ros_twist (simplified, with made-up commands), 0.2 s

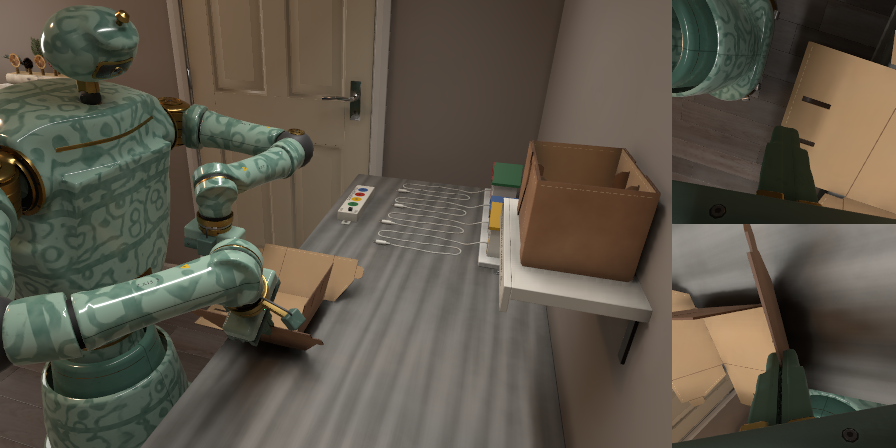R 528 -130 82, -7 53 -85, -1 -85 -53, 1. L 347 1 65, -11 0 -99, 99 7 -11, 0. Base. Camera 850 -725 606, -28 85 -44, 95 32 1

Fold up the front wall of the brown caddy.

right_twist: {linear: {x: 0.000, y: 0.000, z: 0.000}, angular: {x: 0.00, y: 0.00, z: 0.00}}
right_gripper: {position: 0.000}
left_twist: {linear: {x: -0.074, y: 0.001, z: -0.106}, angular: {x: 0.02, y: 0.10, z: 0.04}}
left_gripper: {position: 0.000}
cmd_vel: {linear: {x: 0.000, y: 0.000}, angular: {z: 0.00}}
